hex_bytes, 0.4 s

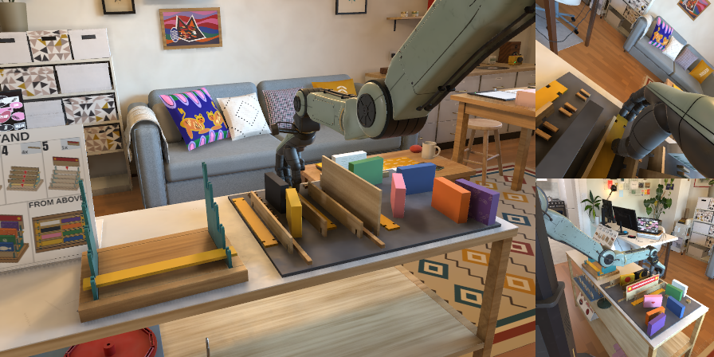R 50 434 1115, 4 99 -13, -34 14 93, 50, tips 19 22 149, 31 91 150, 8 91 150, -13 48 80. Base. Camera 469, -1 35 94, 100 4 0

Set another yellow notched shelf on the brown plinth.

8045FE84A800800800911800800800800800800800800800800800800800800800
